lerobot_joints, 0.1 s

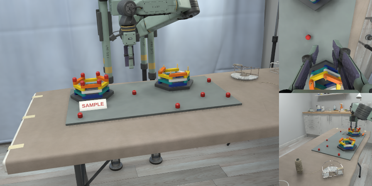R joints -58 110 73 126 64 91 18, 575 -65 138, 0 1 -100, -100 0 0, 33. Torso joints 550. Base. Camera 1828 -242 470, -92 16 -36, 18 98 -4
{"j1.pos": -57.8, "j2.pos": 110.2, "j3.pos": 73.1, "j4.pos": 126.4, "j5.pos": 64.1, "j6.pos": 91.2, "j7.pos": 18.1, "grip.pos": 28, "t1.pos": 549.9, "forward.pos": 0.0, "left.pos": 0.0, "turn_left.pos": 0.0}

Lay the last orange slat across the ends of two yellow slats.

{"j1.pos": -48.9, "j2.pos": 109.8, "j3.pos": 72.6, "j4.pos": 126.3, "j5.pos": 63.8, "j6.pos": 91.6, "j7.pos": 8.9, "grip.pos": 28, "t1.pos": 549.5, "forward.pos": -0.2, "left.pos": -0.1, "turn_left.pos": 0.0}
